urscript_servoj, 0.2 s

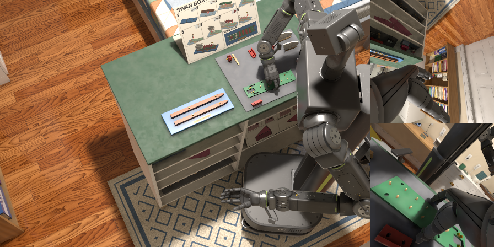R joints 6 76 -72 99 110 -40 -126, 151 -339 29, 0 0 -100, -46 89 0, 76, tips 13 -5 105, 20 83 106, 6 84 105, -8 34 55, -18 33 50. L joints -51 24 9 124 -104 -7 -11, 341 344 222, 88 38 28, -46 52 72, 81, tips 13 10 103, 18 -89 104, 3 -90 105, -11 -90 102, -24 -88 86. Torso joints 914. Base. Camera 423 824 1866, 6 -44 -90, -100 -8 -3
servoj([0.1051, 1.3312, -1.2583, 1.7314, 1.9124, -0.7055, -2.1954]) # right
rq_move(15) # right
set_thumb([0.013, -0.005, 0.105]) # right
set_index([0.020, 0.083, 0.106]) # right
set_middle([0.006, 0.084, 0.105]) # right
set_ring([-0.008, 0.034, 0.055]) # right
set_little([-0.018, 0.033, 0.050]) # right
servoj([-0.8842, 0.4140, 0.1546, 2.1571, -1.8160, -0.1219, -0.1955]) # left
rq_move(0) # left
set_thumb([0.013, 0.010, 0.103]) # left
set_index([0.018, -0.089, 0.104]) # left
set_middle([0.003, -0.090, 0.105]) # left
set_ring([-0.011, -0.090, 0.102]) # left
set_little([-0.024, -0.088, 0.086]) # left
set_torso([0.914])
set_base([0.000, 0.000, 0.0000])

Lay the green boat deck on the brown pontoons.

servoj([0.1017, 1.3023, -1.2599, 1.6963, 1.9051, -0.7032, -2.2027]) # right
servoj([-0.8843, 0.4149, 0.1539, 2.1569, -1.8165, -0.1234, -0.1948]) # left
set_middle([0.003, -0.089, 0.105]) # left
set_base([0.000, 0.000, 0.0004])
